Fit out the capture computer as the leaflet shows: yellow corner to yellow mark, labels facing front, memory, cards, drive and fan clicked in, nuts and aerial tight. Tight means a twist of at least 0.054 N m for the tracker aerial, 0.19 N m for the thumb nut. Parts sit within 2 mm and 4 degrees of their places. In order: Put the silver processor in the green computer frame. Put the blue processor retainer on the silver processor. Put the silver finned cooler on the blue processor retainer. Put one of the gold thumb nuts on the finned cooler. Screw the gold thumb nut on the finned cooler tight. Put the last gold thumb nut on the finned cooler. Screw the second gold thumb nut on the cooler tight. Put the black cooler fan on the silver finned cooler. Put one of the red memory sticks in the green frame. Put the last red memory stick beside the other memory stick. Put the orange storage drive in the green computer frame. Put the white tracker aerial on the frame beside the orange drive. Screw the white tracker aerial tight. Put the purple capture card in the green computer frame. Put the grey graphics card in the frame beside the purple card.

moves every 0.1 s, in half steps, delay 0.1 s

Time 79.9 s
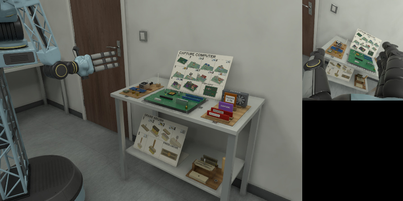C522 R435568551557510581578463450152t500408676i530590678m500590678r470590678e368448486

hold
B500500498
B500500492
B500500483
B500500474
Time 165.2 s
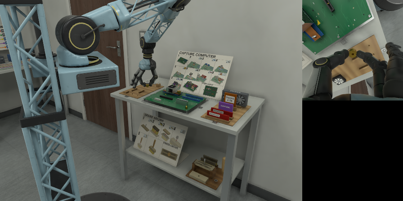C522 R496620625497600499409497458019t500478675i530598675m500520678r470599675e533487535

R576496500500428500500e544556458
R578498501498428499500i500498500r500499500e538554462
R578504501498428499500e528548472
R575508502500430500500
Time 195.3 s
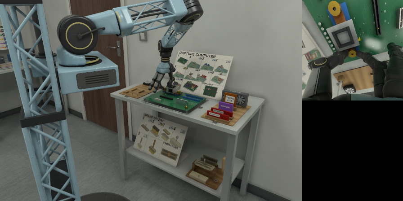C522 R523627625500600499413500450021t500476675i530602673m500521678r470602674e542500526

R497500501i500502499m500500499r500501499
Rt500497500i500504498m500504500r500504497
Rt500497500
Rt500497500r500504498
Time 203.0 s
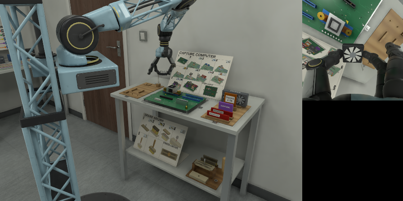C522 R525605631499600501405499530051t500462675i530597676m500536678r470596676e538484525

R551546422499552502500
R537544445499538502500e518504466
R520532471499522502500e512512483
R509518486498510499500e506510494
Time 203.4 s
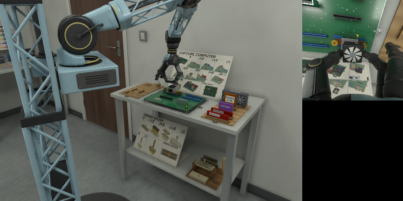C522 R534614617498600502420498560051t500462675i530597676m500536678r470596676e542484517

hold
hold
hold
R499500502
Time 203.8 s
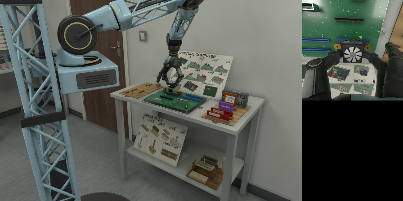C522 R534615616499600501422498562051t500462675i530597676m500536678r470596676e542484517

hold
hold
hold
R498510499
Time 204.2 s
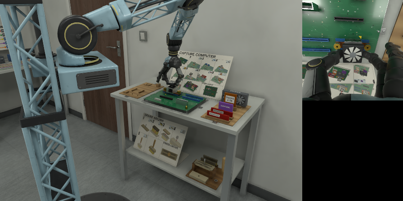C522 R534616616499600501421498562051t500462675i530597676m500536678r470596676e542484517

R498520499502500501500
R498518499
R501508498
hold
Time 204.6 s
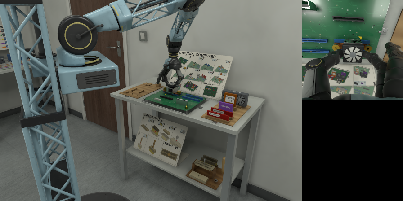C522 R534618616498600502421498562051t500462675i530597676m500536678r470596676e542486518

hold
hold
hold
hold
hold
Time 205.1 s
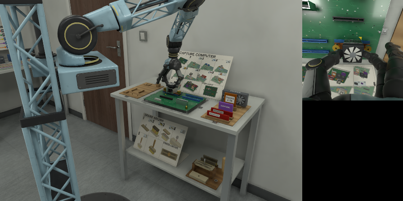C522 R534619616498600502421498562051t500462675i530597676m500536678r470596676e542486518

R502506501
R502514501498498499500
R500520500
R500526500
R501526498
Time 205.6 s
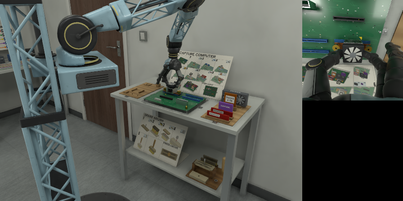C522 R534619616499600501421498561051t500463675i530597676m500537677r470596676e542487519

hold
R501524498499500502500
hold
hold
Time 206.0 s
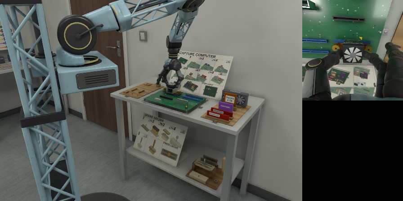C522 R534619616498600501421498561051t500463675i530597676m500537677r470596676e542487518

R500508500
R500496500
R500494500
hold
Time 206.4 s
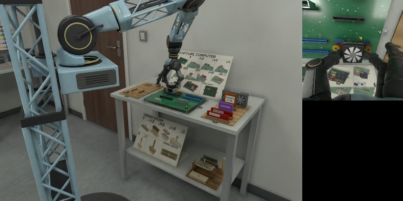C522 R534619616498600501421498561051t500462675i530597676m500537677r470596676e542486518

hold
R503496499t500515497m500476494
Rt500501500m500499500
Rt500499500m500501500
hold
Rt500499500
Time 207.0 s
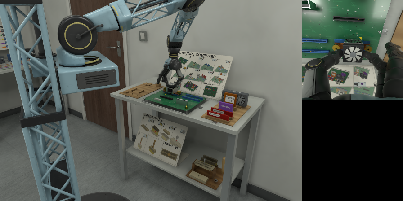C522 R535619616498600501421498561056t500461675i530597676m500540678r470596676e542486518

Rt500499500m500499500
R498498499t500495500i500502499m500503500r500502499
Rt500492500i500514492m500505500r500515492
R498500499t500493500i500517490m500506499r500519489
Ri500516490m500503500r500522486
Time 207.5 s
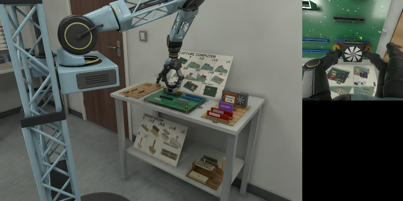C522 R534618616498600501421498561063t500456675i530604672m500543678r470603673e542486518

Ri500513490r500514490
Ri500511491r500510492
Ri500509492m500499500r500505495
Ri500506495r500505496
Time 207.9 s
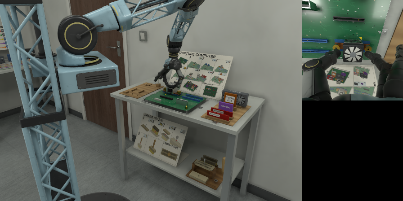C522 R534618616498600501421498561068t500453675i530621660m500545678r470621661e542486518

hold
Rr500503497
Rr500504496
hold
Rr500503497
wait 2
R507472492500508500500t500496500m500503500r500503497
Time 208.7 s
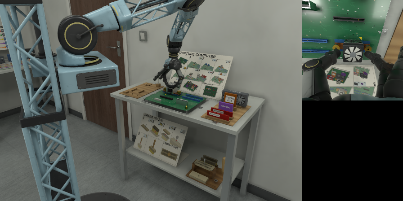C522 R534619616498600501421498561068t500453675i530625657m500545678r470619662e542486518

R515446480500522500500t500493500m500507500e499460470
R533440458498546499500t500490500m500510500r500503497e501446454
R549462436498570499500t500488500m500512500r500503497e503448448
R558480427498582499500t500487500m500512500r500503497e501448448
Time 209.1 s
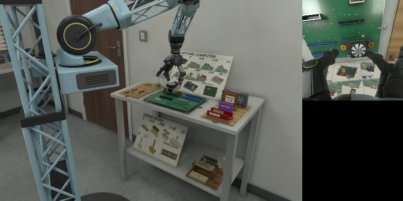C522 R539610611499600501436498577082t500447675i530625657m500552678r470618663e542479513

R561488423497584501500t500487500m500512500r500503497
R557490424499584502500t500487500m500512500
R559494425497584501500t500487500m500512500r500505496
R559496425498584499500t500486500m500512500e494464460
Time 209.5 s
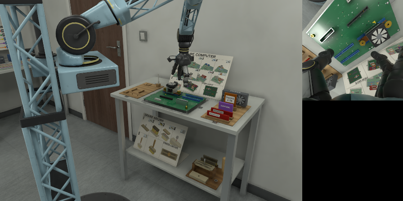C522 R552607593499600501498499600114t500431676i530625657m500568678r470616665e541467501

R559498425498584499500m500510500e496470463
R559500423498584499500t500492500m500507500r500505496e495472465
R559502423497584501500r500505496
R559504425500584500500
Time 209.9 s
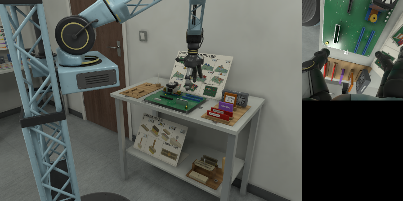C522 R564607578500600501554499584135t500420676i530625657m500578678r470622660e540461494

R559506425498584499500
R558506427498584499500e494482479
R558510427498582499500
R559512425500582500500
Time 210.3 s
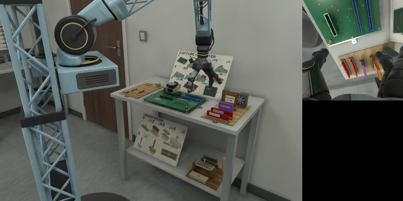C522 R575608563501600500592499539136t500419676i530625657m500579678r470625657e538457490

R559514425501584498500
R559518425499584497500e499496489
R558522427498584499500e505504491
R556528426498582499500e509512492
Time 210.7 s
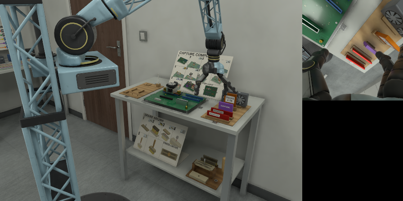C522 R587612548501600499598499481136t500419676i530625657m500579678r470625657e538456487

R555536430499578497500
R542546444499560497500
R532546462501542498500
R515532480501520498500
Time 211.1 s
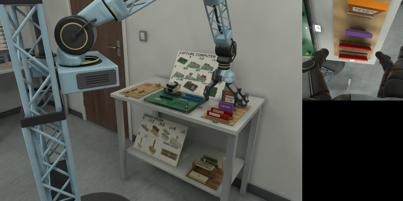C522 R596620536501600499581499441136t500419676i530625657m500579678r470625657e541461487

hold
R499500502498500499500
hold
R500500500500500500500
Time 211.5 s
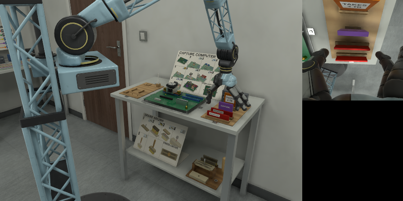C522 R597622535501600498579498438136t500419676i530625657m500579678r470625657e542462488

hold
hold
R500516500
R500534500
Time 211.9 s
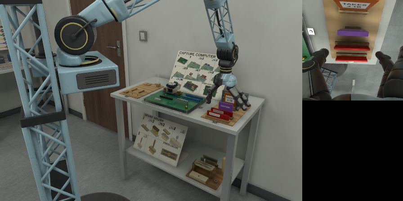C522 R597623535502600499579498438136t500419676i530625657m500579678r470625657e542462488

R499546497
R501542498
R498526499
hold
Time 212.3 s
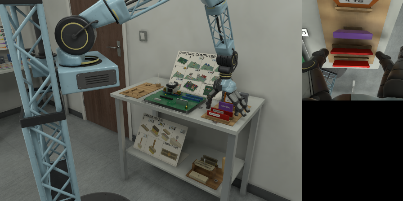C522 R597630535501600499579498438136t500419676i530625657m500579678r470625657e544467490

hold
Rt500504500m500499500
Rt500507500m500496500
Rt500506500
R500500500m500496500
